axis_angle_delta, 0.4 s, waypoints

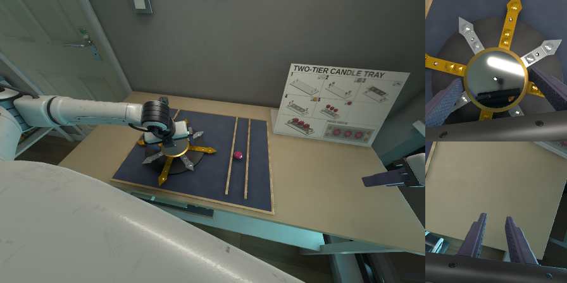R 437 -291 177, 32 -4 -95, 36 -92 16, 35. L 417 321 40, 32 22 -92, 60 -80 2, 128. Base. Head 23 50. Camera 140 30 509, 58 25 -77, 39 -92 0

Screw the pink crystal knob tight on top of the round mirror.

right position: 0.0 0.0 0.0
left position: 0.6 -2.8 2.5; rotation: -0.74 -0.07 0.67 6.2; gripper: 12.1
base: 0.0 0.0 0.0
